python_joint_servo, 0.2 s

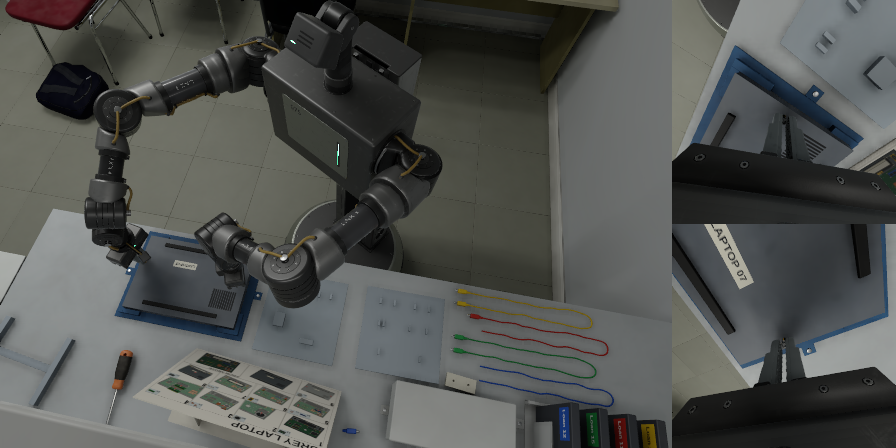R joints 100 17 -129 68 -59 21 -147, 635 -244 56, 0 0 -100, 93 36 0, 7. L joints 97 0 -111 94 -69 5 146, 481 14 56, 0 0 -100, 60 80 0, 7. Torso joints 731. Base. Camera 599 483 1239, -33 -29 -90, -67 74 0
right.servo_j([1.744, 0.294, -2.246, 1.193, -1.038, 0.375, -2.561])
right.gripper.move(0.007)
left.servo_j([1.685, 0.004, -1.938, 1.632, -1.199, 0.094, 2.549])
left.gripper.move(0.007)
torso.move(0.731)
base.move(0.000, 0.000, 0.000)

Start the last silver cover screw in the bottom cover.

right.servo_j([1.733, 0.290, -2.249, 1.183, -1.030, 0.372, -2.564])
right.gripper.move(0.000)
left.servo_j([1.676, 0.003, -1.942, 1.625, -1.195, 0.087, 2.544])
left.gripper.move(0.000)
